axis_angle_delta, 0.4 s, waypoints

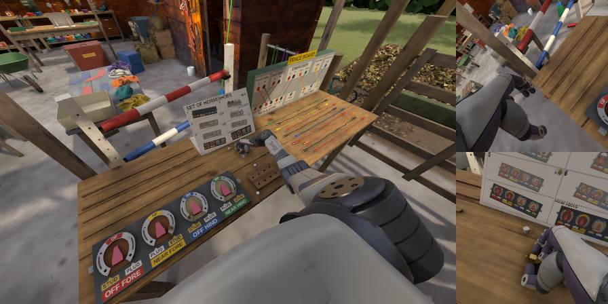R 595 -444 857, 1 47 -88, 100 2 2, 12, tips 17 28 106, 17 66 107, 6 44 74, -10 40 66, -22 39 60. L 530 400 1196, 0 0 -100, -94 34 0, 67, tips 15 -6 124, 24 -87 126, 6 -88 125, -10 -41 66, -22 -39 60. Base. Camera 115 -43 1573, 55 -37 -75, -55 -83 0

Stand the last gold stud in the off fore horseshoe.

right position: 0.0 0.0 0.0; gripper: 0.5; thumb: 0.0 0.3 0.0; index: 0.1 -0.7 0.0; middle: -0.1 0.1 0.0; ring: -0.1 0.0 -0.1; little: 0.0 0.0 0.0
left position: 0.0 0.0 0.0; thumb: 0.0 0.0 0.0; index: 0.0 0.0 0.0; middle: 0.0 0.0 0.0; ring: 0.0 0.0 0.0; little: 0.1 0.0 -0.1
base: 0.0 0.0 0.0
